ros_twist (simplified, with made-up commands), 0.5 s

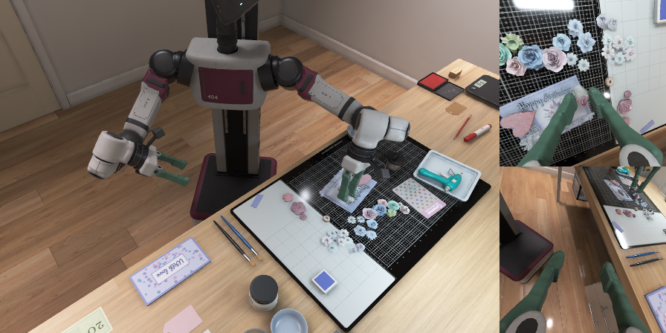R 452 -83 61, -20 76 -62, 93 34 12, 60. L 481 383 60, 26 -10 -96, 72 -64 26, 21. Camera 1121 180 822, -68 -7 -73, -10 100 0

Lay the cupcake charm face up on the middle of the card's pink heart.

right_twist: {linear: {x: 0.000, y: 0.000, z: 0.000}, angular: {x: 0.00, y: 0.00, z: 0.00}}
right_gripper: {position: 0.060}
left_twist: {linear: {x: -0.160, y: 0.090, z: -0.003}, angular: {x: 0.14, y: 0.29, z: -0.03}}
left_gripper: {position: 0.019}
